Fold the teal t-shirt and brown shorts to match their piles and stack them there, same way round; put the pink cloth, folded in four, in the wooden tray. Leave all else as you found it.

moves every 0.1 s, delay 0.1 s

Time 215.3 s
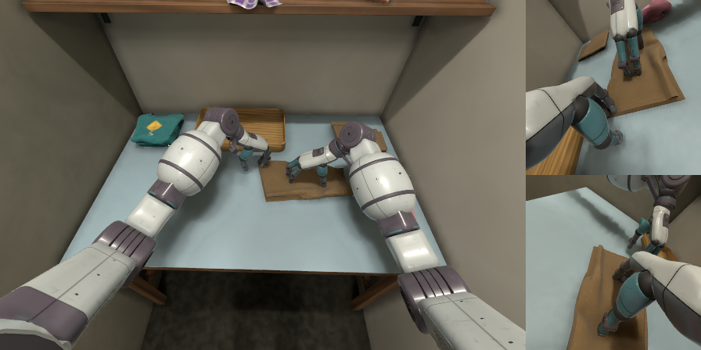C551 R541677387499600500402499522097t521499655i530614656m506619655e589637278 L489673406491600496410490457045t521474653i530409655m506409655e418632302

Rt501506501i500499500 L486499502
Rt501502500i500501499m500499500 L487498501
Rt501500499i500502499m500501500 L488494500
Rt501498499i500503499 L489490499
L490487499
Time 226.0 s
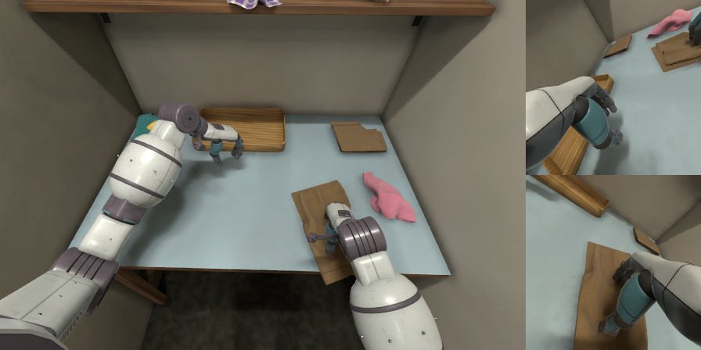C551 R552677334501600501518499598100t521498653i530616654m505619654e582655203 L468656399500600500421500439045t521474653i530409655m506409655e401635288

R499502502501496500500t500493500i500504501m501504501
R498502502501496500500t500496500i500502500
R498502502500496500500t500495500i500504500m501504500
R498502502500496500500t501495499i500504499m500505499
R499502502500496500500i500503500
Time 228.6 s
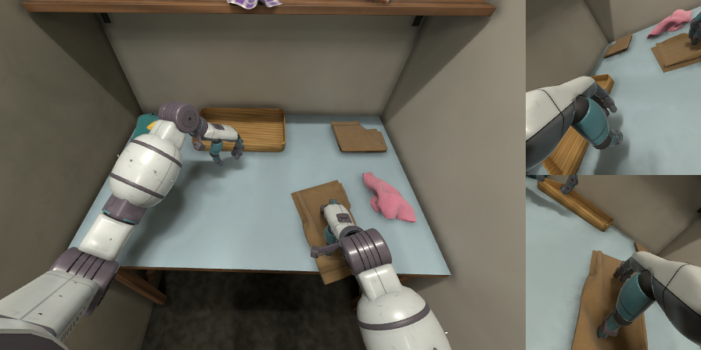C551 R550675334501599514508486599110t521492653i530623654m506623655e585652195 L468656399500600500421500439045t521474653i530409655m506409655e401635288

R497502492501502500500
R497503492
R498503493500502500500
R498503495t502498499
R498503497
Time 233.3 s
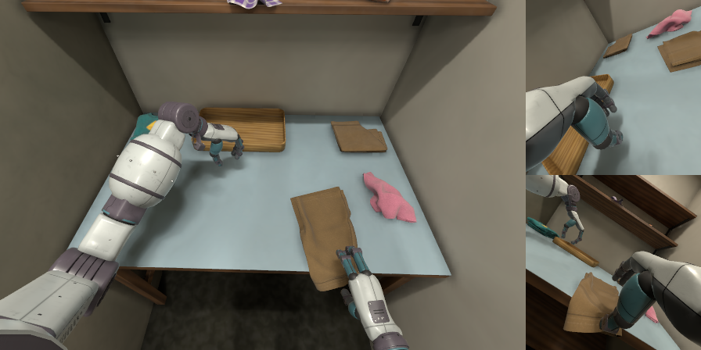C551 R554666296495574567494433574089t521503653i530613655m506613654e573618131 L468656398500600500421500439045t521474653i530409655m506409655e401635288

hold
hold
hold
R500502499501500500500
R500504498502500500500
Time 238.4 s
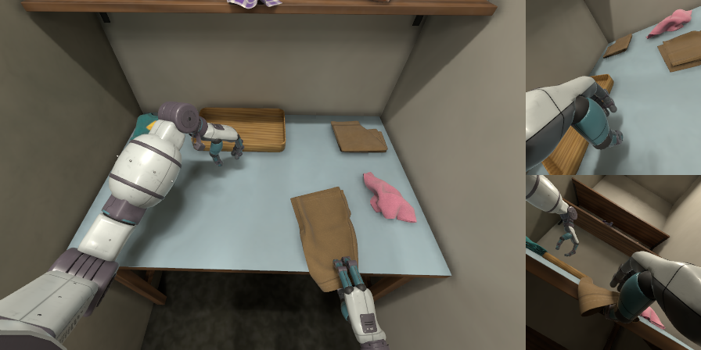C551 R554678302491550586495414550039t522530654i530589655m506589655e552630140 L468656398500600500421500439045t521474653i530409655m506409655e401635287

R500502498t500504500i500494500m500495500
R500502498t500505500i500493500m500494500
R500502498i500494500m500495500
R500502498t500506500i500494500m500494500
R500502498t500505500i500494500m500495500
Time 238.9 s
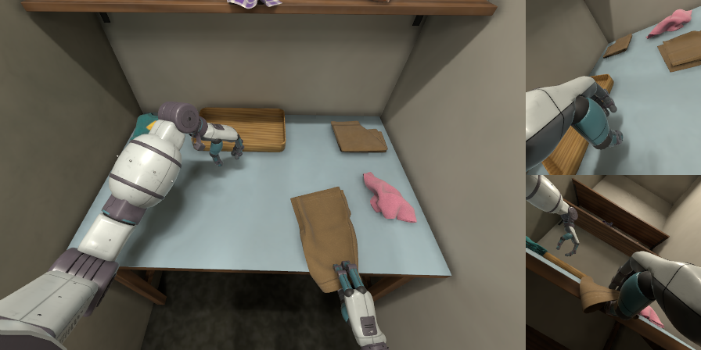C551 R554678301491550586495414550025t522536654i529580655m506581655e552630139 L468656398500600500421500439045t521474653i530409655m506409655e401635287

R501502498t499505500i500493500m500495500
R501502498t499506500i500493500m500495500
R500502498t500506500i500493500m500495500
Rt500506499i500493499m500494499
R500500499t500507499i500492499m500494499
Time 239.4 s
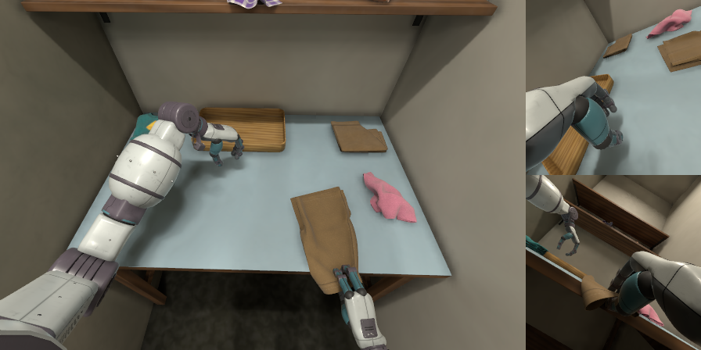C551 R554680300491550586495414550008t521543654i530571655m506573655e551630139 L468656398500600500421500439045t521474653i530409655m506409655e401635287

Rt500506499i500492499m500495499
Ri500492499m500495500
Rt500501499i500497498m500495500
Ri500498498m500495500
Rm500494499
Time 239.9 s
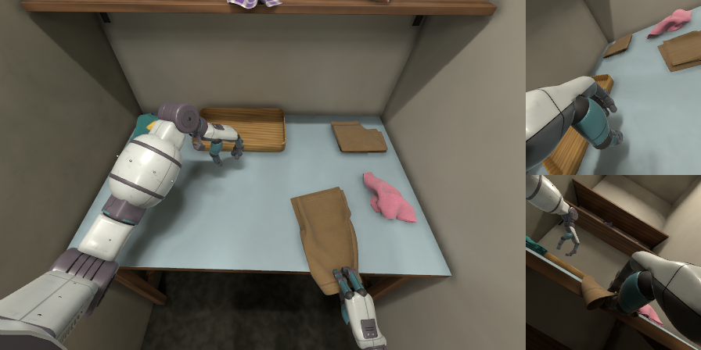C551 R554679299491550586495414550005t521543654i530569655m506568655e551629139 L468656398500600500421500439045t521474653i530409655m506409655e401635287

Rm500493499
Rt500506498i500495498m500497498
Rt501516496i499490497m500495497
Rt502524492i499485494m500492495
Rt503525491i499483493
Rt503524491m501491495
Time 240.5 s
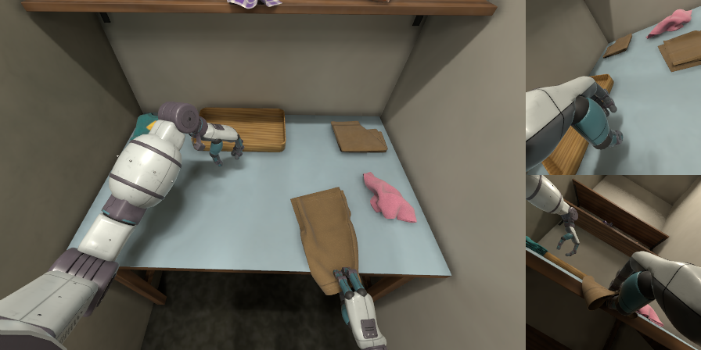C551 R554679300491550586495414550001t521546653i529568655m505566655e551629139 L468656398500600500421500439045t521474653i530409655m506409655e401635287

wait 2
R500498500498500500500m501491496
R499494501497500500500
R499490502496500500500
R500488502496500500500
R500487503496500499500
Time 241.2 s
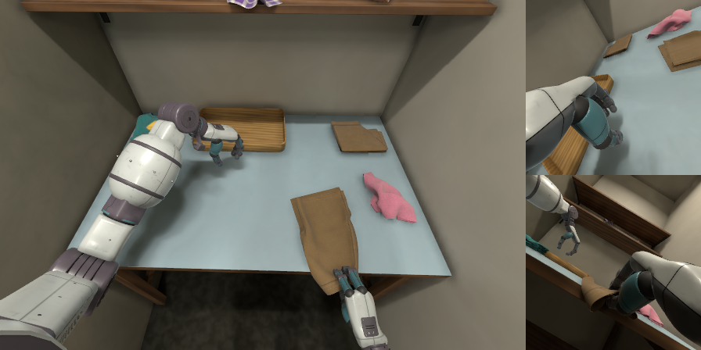C551 R554677300491553584495415553001t521546653i529568655m506566655e553628138 L468656398500600500421500439045t521474653i530409655m506409655e401635287

R499487504495500499500
R499486506494501499500
R499486507494502500500
R498485508494502500500
R497484510494501499500
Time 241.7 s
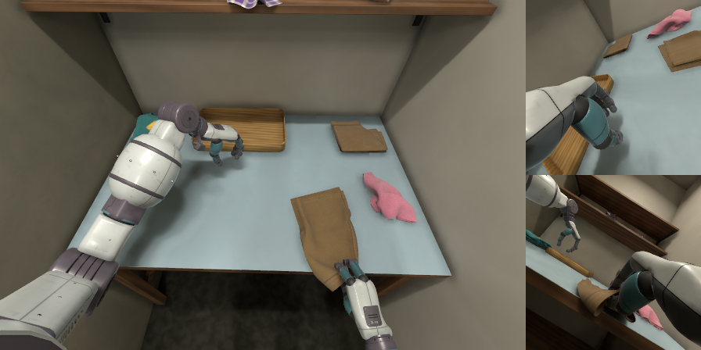C551 R554671302493562578495421561000t521546653i529568655m506566655e561626136 L468656398500600500421500439045t521474653i530409655m506409655e400635287

R497483513494501499500
R498483515493502499500
R497484515493502500500
R497484515492502500500
R497484515492502499500
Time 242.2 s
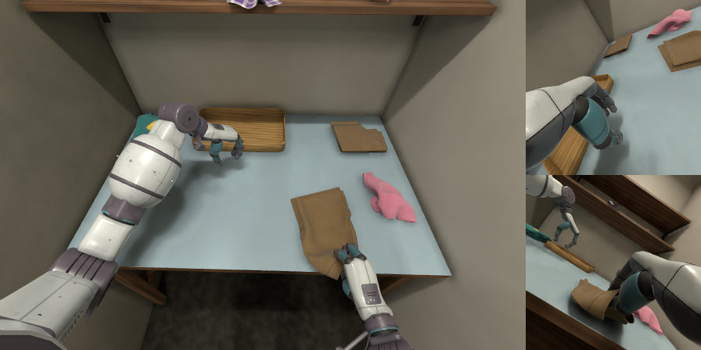C551 R552663309496571570496430571000t521546653i529568655m506566655e573628141 L468656398500600500421500439045t521474653i530409655m506409655e401635288

R498484515491501499500e539508527
R497485515490501500500e541509533
R498485516489501500500e536511538
R497487516489501499500e530513541
R497485517489501499500
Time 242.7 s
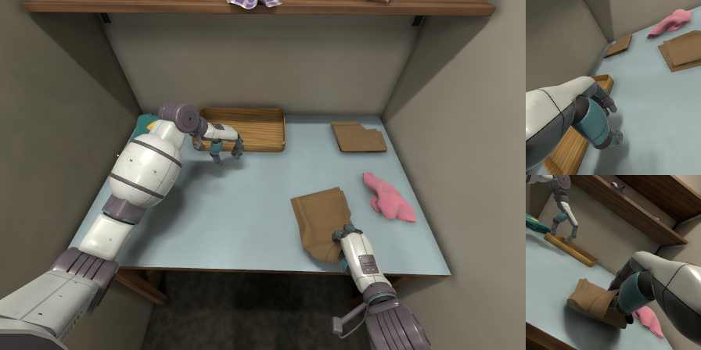C551 R551655318498583555497445583000t521546653i529567655m506566655e594635161 L468656399500600500421500439045t521474653i530409655m506409655e401635288

R497487517489501499500
R497487518489501500500
R497490518488501500500
R497491519488500500500
R496491520488500499500
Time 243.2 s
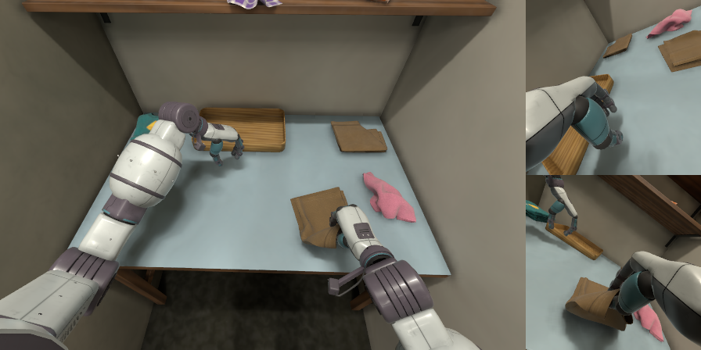C551 R550650326499592539499461592000t521546653i529567655m506565655e601642182 L468656398500600500421500439045t521474653i530409655m506409655e401635288

R497491520489500499500
R497492520489499500500
R496494521488499500500
R497495521488500500500
R497496521489499500500
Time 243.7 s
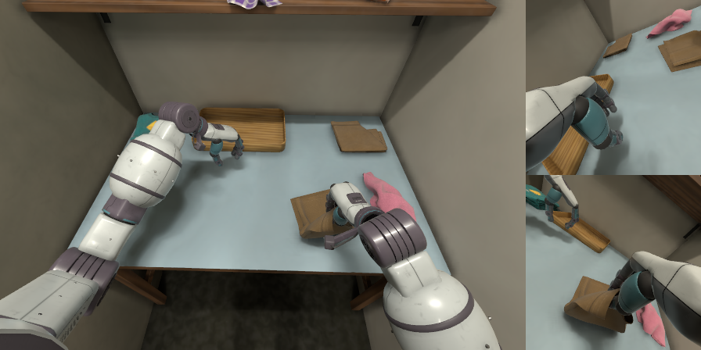C551 R548646337500599517498483599000t521546653i529567655m506565654e601649216 L468656399500600500421500439045t521474653i530409655m506409655e401635288

R496499521489499500500
R496501521489498499500
R496503520489498499500
R497506520490498499500
R497509520490498500500
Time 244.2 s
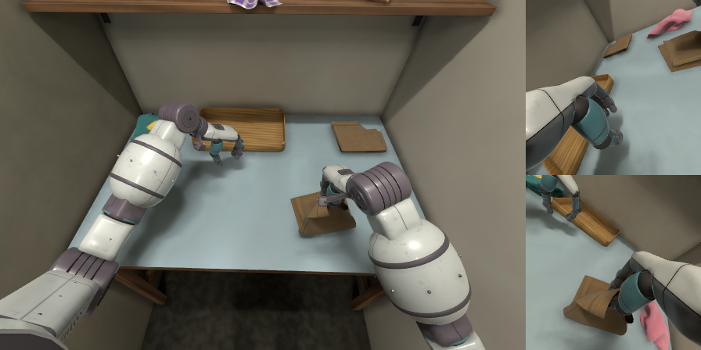C551 R546647347501600497495503600000t521546653i529567655m506565654e598648239 L468656398500600500421500439045t521474653i530409655m506409655e401635288

R497510520491498500500
R496510519492498499500
R497510518492498499500
R497510516492497499500
R497510515493497500500
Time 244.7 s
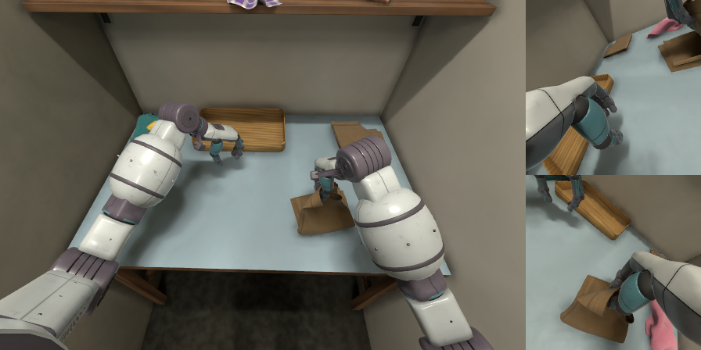C551 R545652355502598482491518598000t521546653i529567655m506565654e595647251 L468656398500600500421500439045t521474653i530409655m506409655e401635288

R498510513495498500500
R498510512496498499500
R498510511496498499500
R498509511496498500500
R498509509497498500500
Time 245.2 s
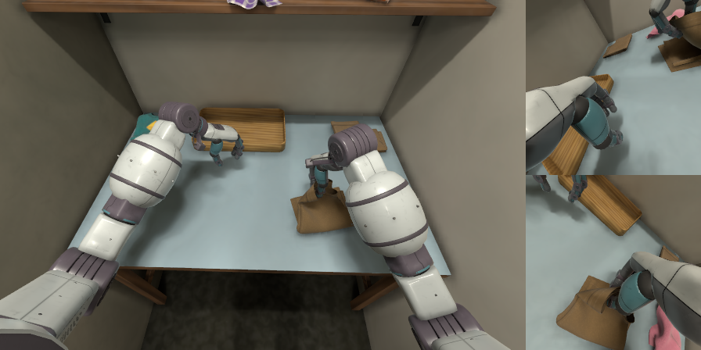C551 R543657362504596471487530595000t521546653i529567655m506565654e592644262 L468656398500600500421500439045t521474653i530409655m506409655e401635288

R499509508497498499500
R499508507497499499500
R499506506498499500500 L500500500
R499503503
R500501501
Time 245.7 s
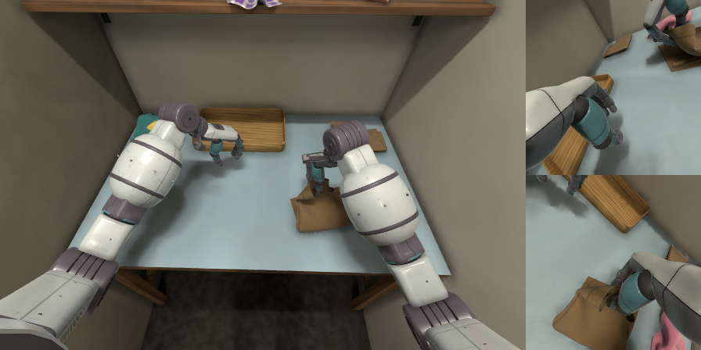C551 R543662366506594466484535592000t521546653i529567655m506565654e591643265 L468656398500600500421500439045t521474653i530409655m506409655e401635288

hold
R500500500
hold
hold
R500501502498500500500
R499503504497500499500
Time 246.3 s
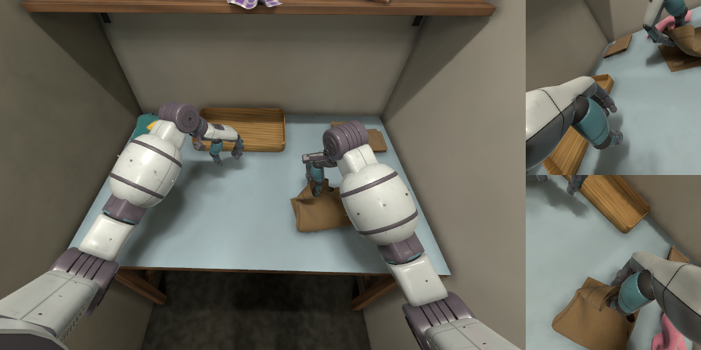C551 R543662366506594466484534593000t521546653i529567655m506565654e591643265 L468656398500600500421500439045t521474653i530409655m506409655e401635288

R499504506495499499500
R499506507494499499500
R500507508493500499500
R499508508493500499500
R499509509493499498500
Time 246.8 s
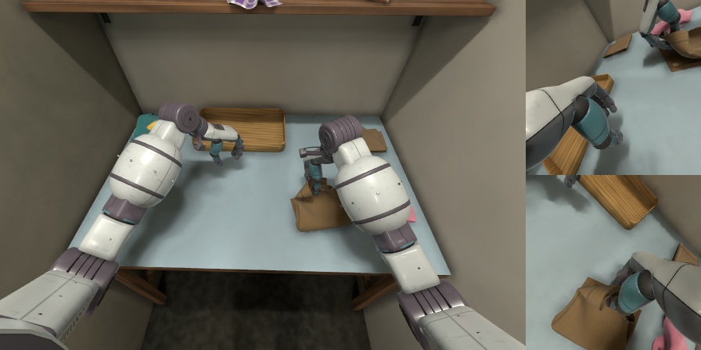C551 R543665369508590456484545588000t521546653i529567654m506565654e587641273 L468656398500600500421500439045t521474653i530409655m506409655e401635288

R498509509492499498500
R499509509492499498500
R499510509492499498500
R499510508493500499500
R498510507493500499500
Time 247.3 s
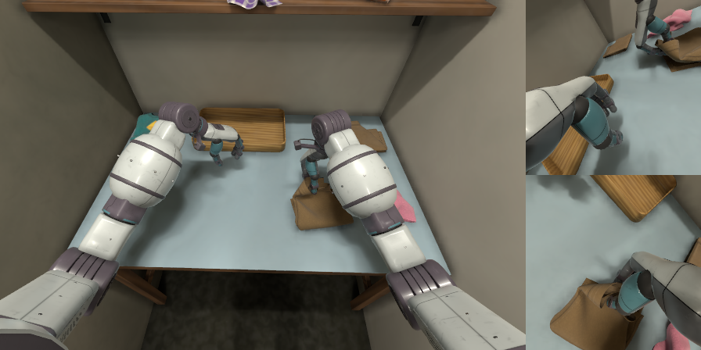C551 R542669372511583445484556581000t521546653i529567654m506565654e584637281 L468656398500600500421500439045t521474653i530409655m506409655e401635288

R499509507494499498500
R499508506494499498500
R499507504495499499500
R499505504497500500500
R500503502499500500500
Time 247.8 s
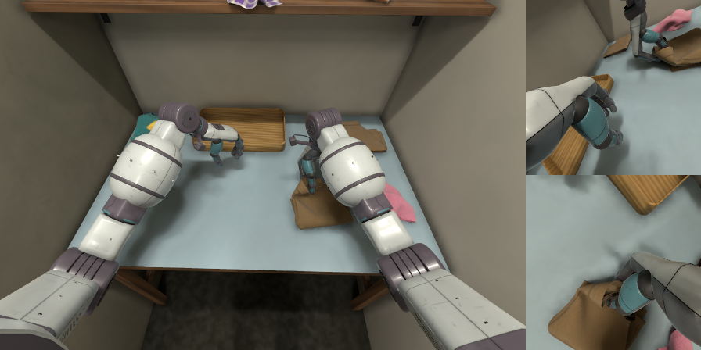C551 R542674375514574435485567573000t521546653i529567654m506565654e579633289 L468656398500600500421500439045t521474653i530409655m506409655e401635288

hold
hold
hold
hold
R499502502t502522492i500486494m500494497
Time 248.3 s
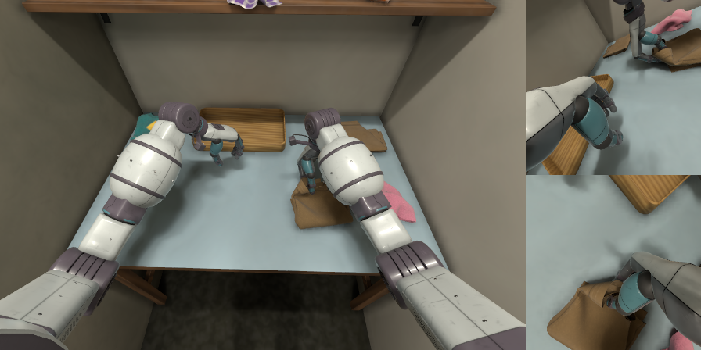C551 R542674376514574434485567573000t521546653i529567654m506565654e579633289 L468656399500600500421500439045t521474653i530409655m506409655e401635288

R499503503502501500500t501514496i500492497m500498499
R500502503506501501500t500501499i500503499m500506500
R500500502510501502500t500501500i500503500m500505500
R500499501513501503500t500497500i500506500m500508500
R500499501514501503500t500498500i500503500
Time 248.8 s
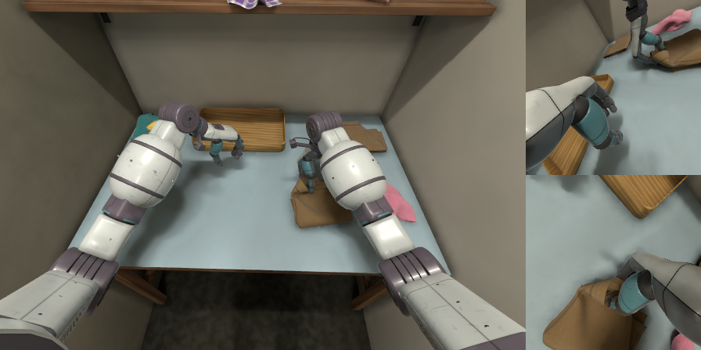C551 R541675378511582444484557581006t521545653i530572655m506571654e581636284 L468656398500600500421500439045t521474653i530409655m506409655e401635288

R500499502513501503500t500494500i500506500m500508500
R500499503511501502500t500497500i500502500m500501500
R500500503510501502500t500496500i500503500m500503500
R500500503510501502500m500501500
R500500503510501502500t500495500i500504500m500505500
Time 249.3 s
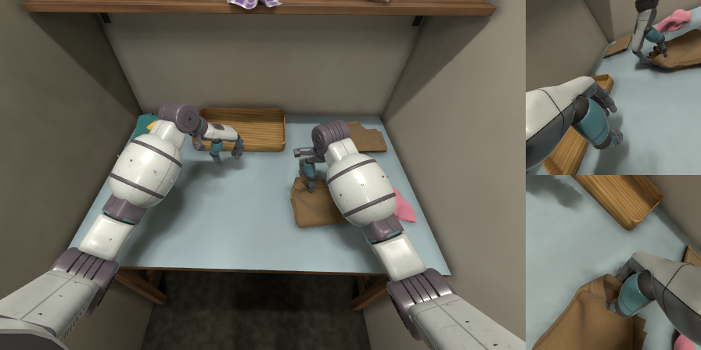C551 R541675379507592461484540590016t521540653i530576655m506576654e584640276 L468656398500600500421500439045t521474653i530409655m506409655e401635288

R500499503509501502500t500499500i500501500m500501500
R499500503508501501500t500496500i500504500m500504500
R499499503507501501500t500499500i500501500m500501500
R500499503507501501500t500495500i500505500m500505500
R501499503507501501500t501499500i500501500m500501500
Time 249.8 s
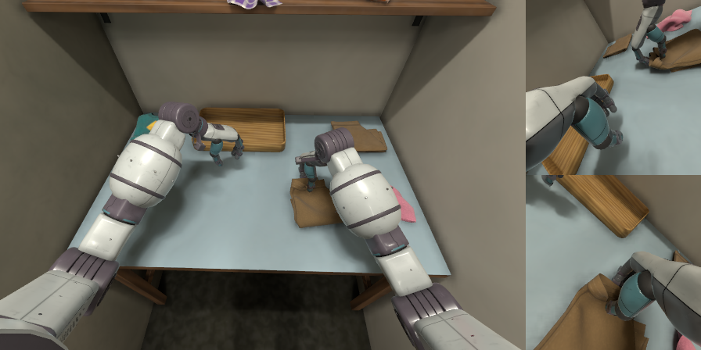C551 R541675382504597477485523596026t521535653i530581655m506581654e586643268 L468656398500600500421500439045t521474653i530409655m506409655e401635288

R500500503506500501500t501496500i500504500m500504500
R500500503505500501500t500499500i500501500m500501500
R500499504504501501500t500496500i500505500m500504500
R500501504503501500500t500493500i500507500m500506500
R499501503502501500500t500490500i500510500m500510500
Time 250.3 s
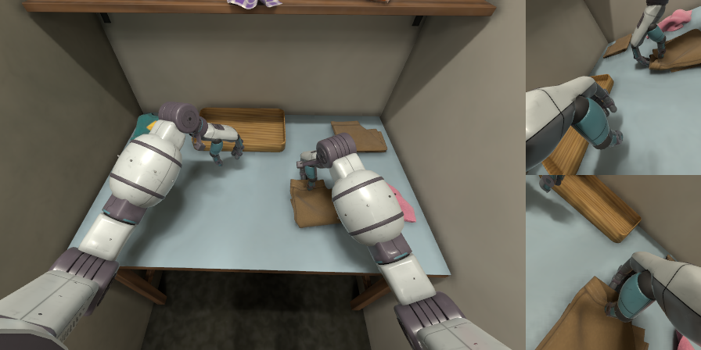C551 R541675385502599485486515598036t521530653i530587655m506586654e587645265 L468656399500600500421500439045t521474653i530409655m506409655e401635288

Rt500489500i500511500m500511500
Rt500489500i500511500m500511500
Rt500491500i500509500m500509500
Rt500494500
hold
